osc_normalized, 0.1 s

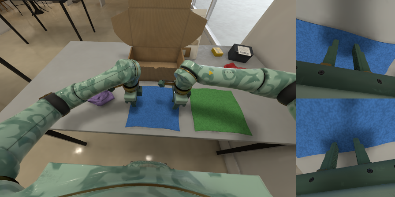R 445 -120 29, 1 0 -100, 100 -1 1, 34. L 446 90 28, 0 0 -100, 100 -1 0, 31. Base. Head 3 56. Camera 174 4 474, 56 3 -83, 5 -100 0

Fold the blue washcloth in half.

[0.000, 0.000, 0.000, 0.000, 0.000, 0.000, 0.39, 0.000, 0.000, 0.000, 0.000, 0.000, 0.000, 0.44, 0.000, 0.000, 0.000, 0.000, 0.000]
